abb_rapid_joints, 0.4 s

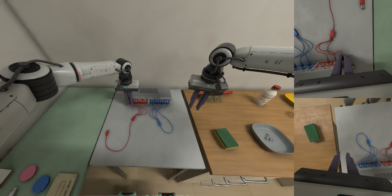R joints 108 46 -112 100 -79 80 -115, 472 -236 140, 0 0 -100, 26 97 0, 25. L joints 90 14 -107 58 -81 75 -138, 582 119 41, 0 0 -100, 1 100 0, 9. Torso joints 357. Base. Head 1 46. Camera 150 1 528, 70 1 -72, 1 -100 0
T_ROB_R: MoveAbsJ [108.3,46.2,-111.6,99.8,-78.6,80.0,-114.9], vmax, fine, tool0;
T_ROB_R: g_MoveTo 25.3;
T_ROB_L: MoveAbsJ [89.6,14.4,-107.3,57.9,-80.7,75.2,-138.4], vmax, fine, tool0;
T_ROB_L: g_MoveTo 8.7;
Set_torso [357.2];
Set_base [0.0,0.0,0.0];
Set_head [0.7,45.8];

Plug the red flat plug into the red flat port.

T_ROB_R: MoveAbsJ [108.2,46.0,-111.6,99.4,-78.5,80.0,-115.1], vmax, fine, tool0;
T_ROB_L: MoveAbsJ [89.4,13.2,-107.2,54.9,-81.5,74.4,-139.9], vmax, fine, tool0;
T_ROB_L: g_MoveTo 0.0;
